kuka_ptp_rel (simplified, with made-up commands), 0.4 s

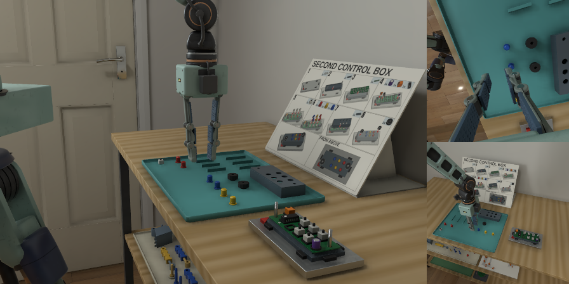R joints -44 36 -17 113 18 34 67, 422 220 93, 0 0 -100, 79 61 0, 30. Torso joints 398. Base. Camera 708 -655 338, -28 93 -24, 96 29 0

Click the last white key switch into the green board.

PTP_REL {A1 -12.32, A2 -1.12, A3 0.29, A4 3.73, A5 0.62, A6 -2.64, A7 11.39}
